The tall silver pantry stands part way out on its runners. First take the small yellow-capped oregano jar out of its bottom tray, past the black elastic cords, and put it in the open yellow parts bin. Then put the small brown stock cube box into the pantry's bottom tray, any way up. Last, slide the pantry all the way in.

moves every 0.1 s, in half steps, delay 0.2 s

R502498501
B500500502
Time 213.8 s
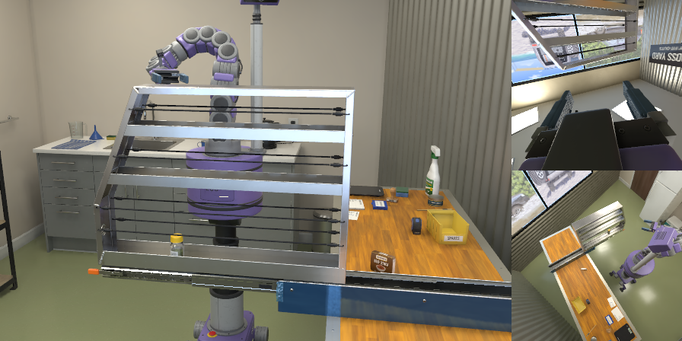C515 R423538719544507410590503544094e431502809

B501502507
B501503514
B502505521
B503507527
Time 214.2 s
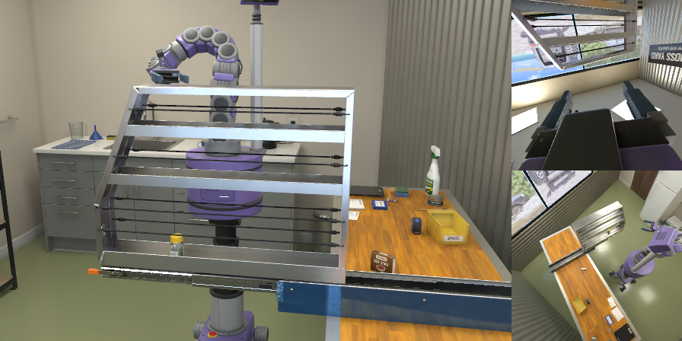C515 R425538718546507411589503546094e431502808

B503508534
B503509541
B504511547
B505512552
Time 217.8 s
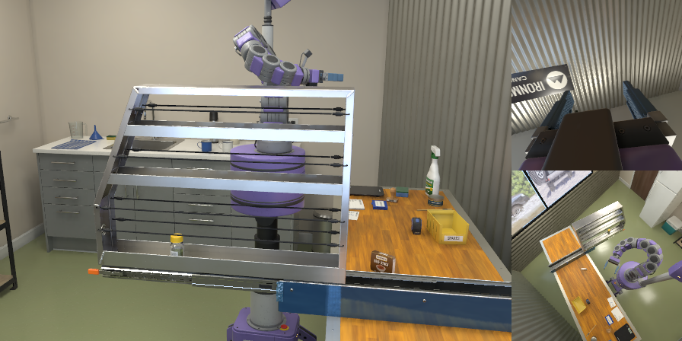C515 R579538754592507539460503592094e490502766

hold
hold
R493510492494500504464
R482522481487502509500
R472538465480504515500
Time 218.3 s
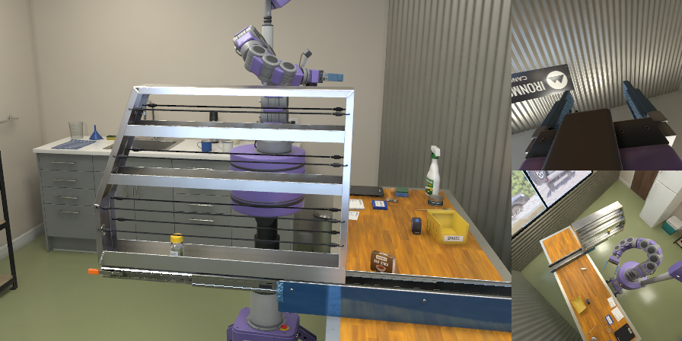C515 R579538754592507539460503592094e490502766

R462554452472504522500
R449568437463506527500
R440580429457506531500
R431584425454506534500
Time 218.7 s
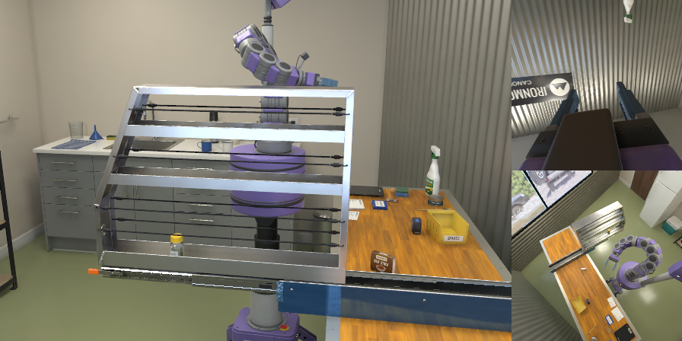C515 R573547746591523535461513591067e490499764

R426582420453506536500
R424578421453506536500
R422576420456504535500
R418572421458502534500
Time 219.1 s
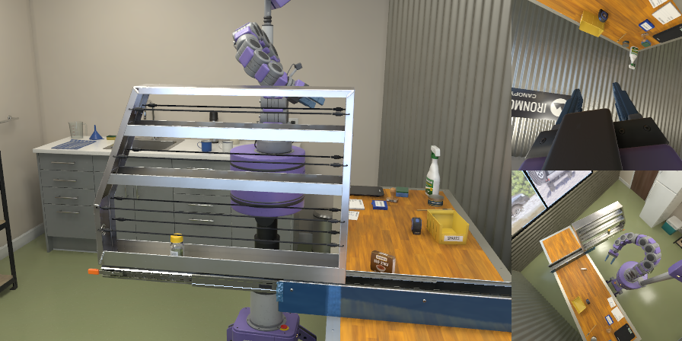C515 R559565730583553520459533585058e490497762

R416568420459502532500
R411566420461500533500
R410564424463498534500
R409560425464498532500
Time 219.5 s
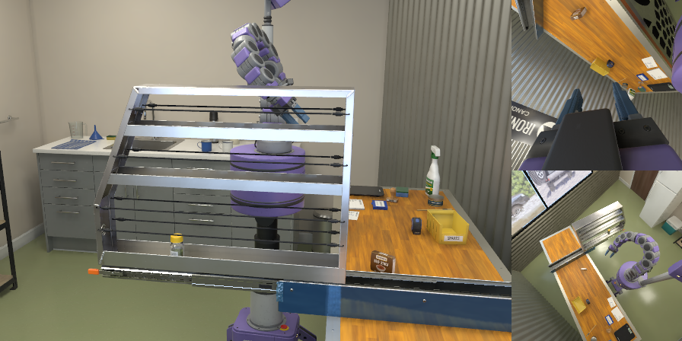C515 R541581712568573499450547572058e488499758

R406558426466498531500
R403558429468496532500
R402558431470496532500
R401556433472494533500
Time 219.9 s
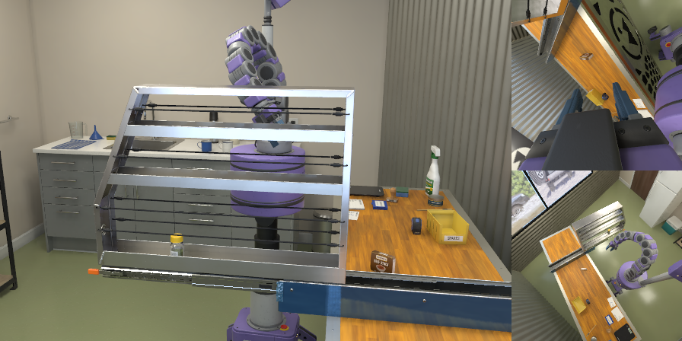C515 R519597693549584479435552556058e481505750

R402554435474494532500
R402556435474494532500
R401554437474494532500
R399554441476494533500
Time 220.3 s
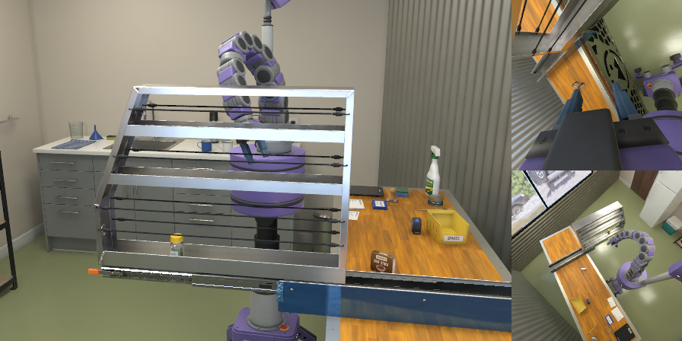C515 R497610678532588464421546542058e474514742

R399552441477494536500
R399554441476492538500
R399552441476492538500
R398550445477494536500
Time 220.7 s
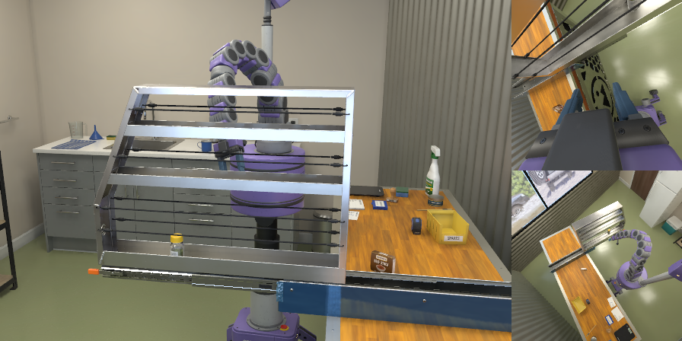C515 R478621666516586452411534531058e468522736

R401550446477494536500
R413544454478494534500
R429534463482496529500
R451524478486498520500
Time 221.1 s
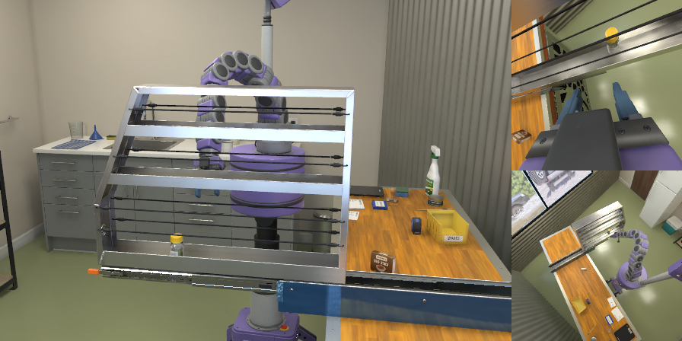C515 R456633652499579439403514520058e459537730

R471514487492500514500
R485502493494500508500
hold
hold
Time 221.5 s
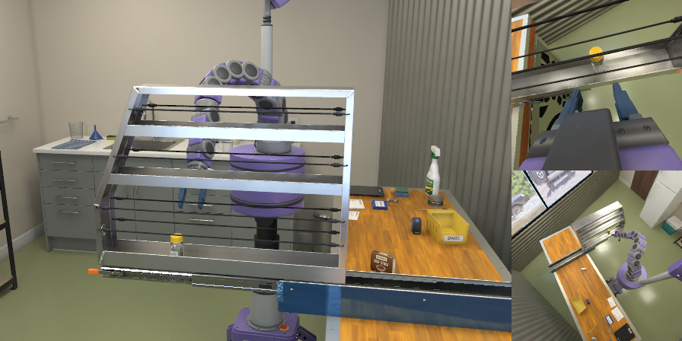C515 R445639645489572431401501517058e455548728

hold
R503498503
R503506499
R501518494496500500500
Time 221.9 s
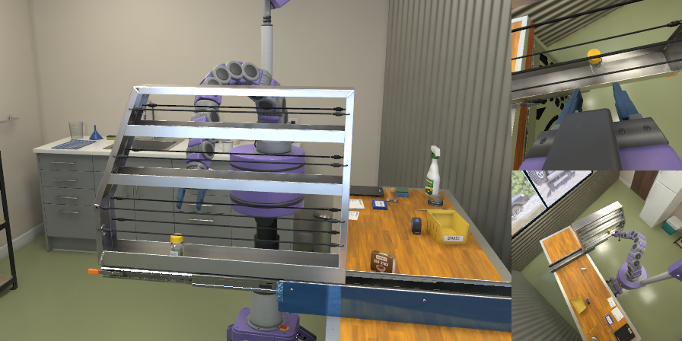C515 R444640645488571430401500517058e455548728

R498536486492502503500
R493554481489502504500e507582490
R491560476488502503500e510578478
R493554468488502503500
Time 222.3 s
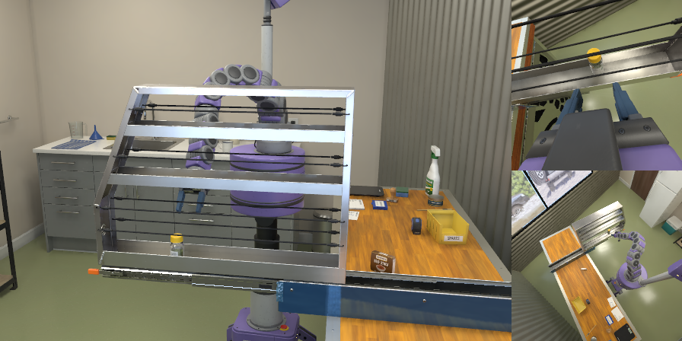C515 R444644643488569428401500517058e454555728

R492546459492500503500
R495528454495500502500
R498514455
R498508457497502501500
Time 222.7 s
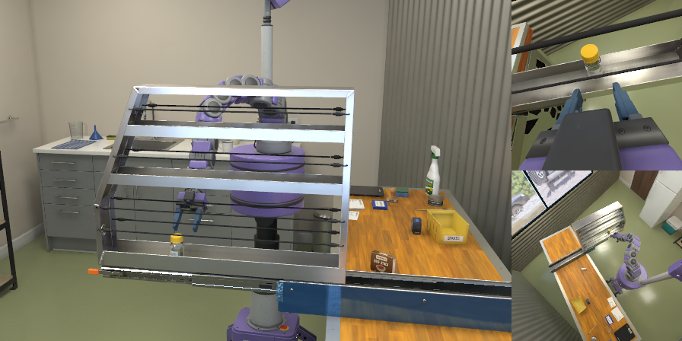C515 R441657636487563424402500517058e456568718

R495506458
R495504458497500501500
R497506459
R497508459
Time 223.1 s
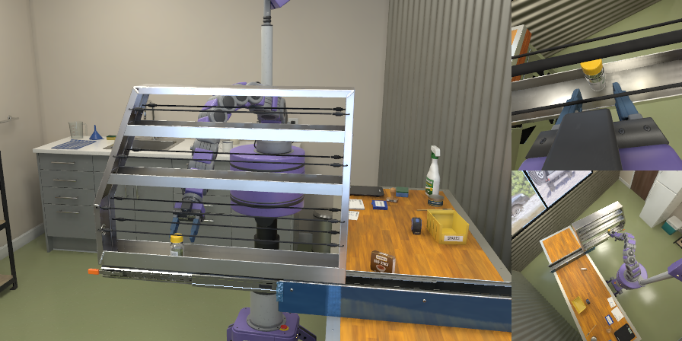C515 R440661626486562423402500518058e460572707

R497504459
R498504466
R501504474
hold
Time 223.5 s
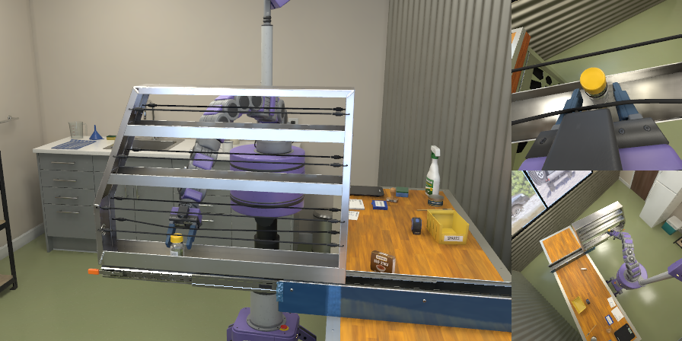C515 R438663616486562423402500518058e462577698

hold
hold
R503496497500500500490
R503496497500500500490
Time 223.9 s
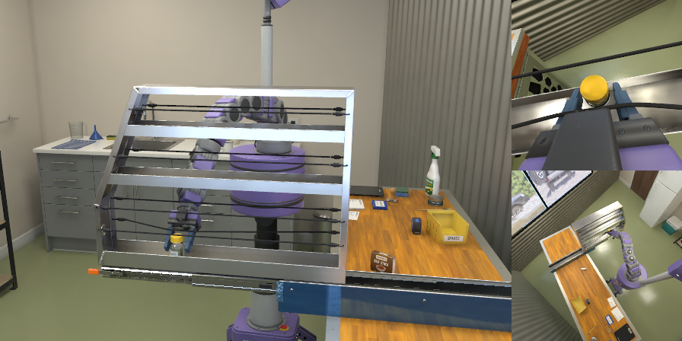C515 R438664614486562423402500518058e463578697

R503496499500500500490
R504496500500500500490
R504496500500498500490
R504496500500498500490
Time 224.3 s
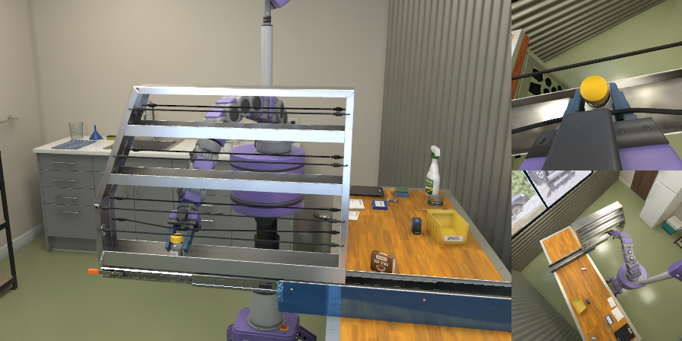C515 R437664614486562422402500518049e463578696

R503496499500500500490
R503496499502500501490
R503494503497500501500
R504490515488500503500
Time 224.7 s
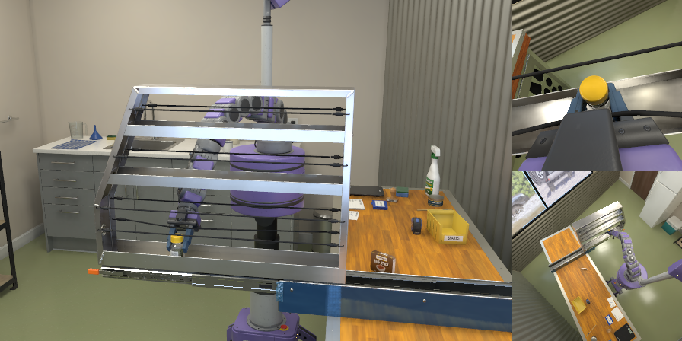C515 R438664614486561422402501518041e463578696

R507484523480500504500
R506480529473500505500
R506482529468500507500
R505488522464498508500
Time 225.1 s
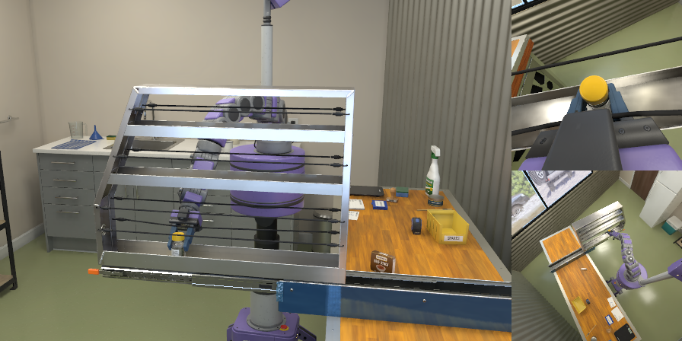C515 R438662617485553416402500518041e462581703

R503490512461498509500
R500490509461500509500
R504490511464500508500
R503490512462500507500
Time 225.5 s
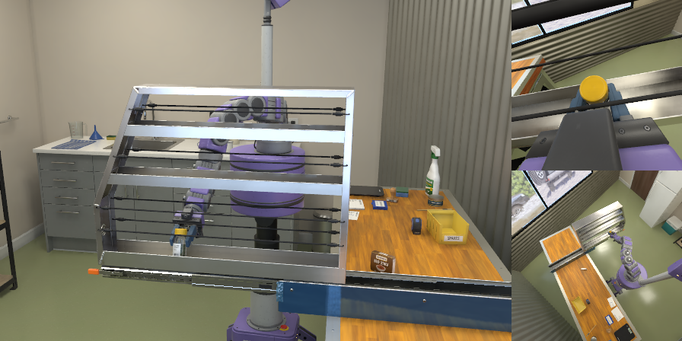C515 R439661620484531406402500517041e462590708

R504488511461500509500
R506492511461500509500
R507492514462500507500
R507492519462500507500
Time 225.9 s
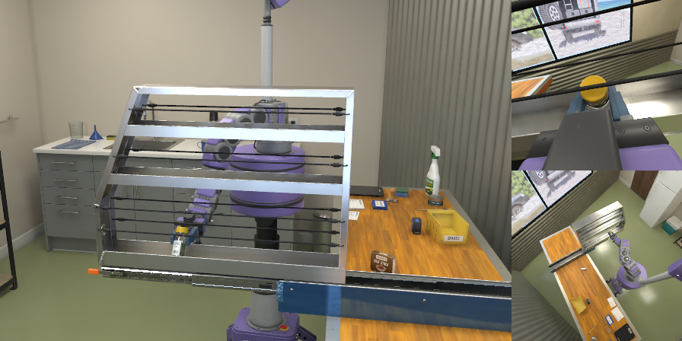C515 R439660622482504402402500518041e464605708

R508490526466500507500
R510480535474500504500
R510470546483500503500
R507462547
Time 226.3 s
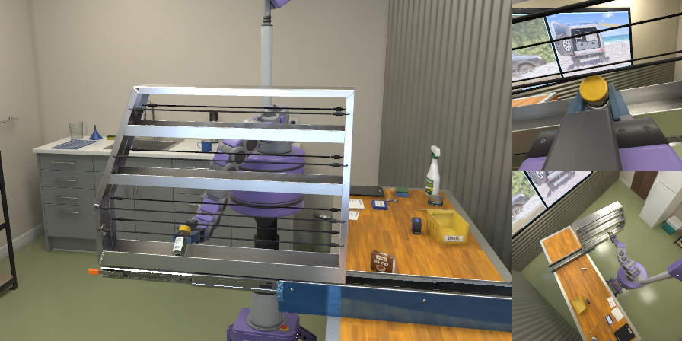C515 R440659626482476405402500518041e469622707

R507462547
R508466550e467464542
R507466552502500501500e451458550
R505468557506498501500e437454566
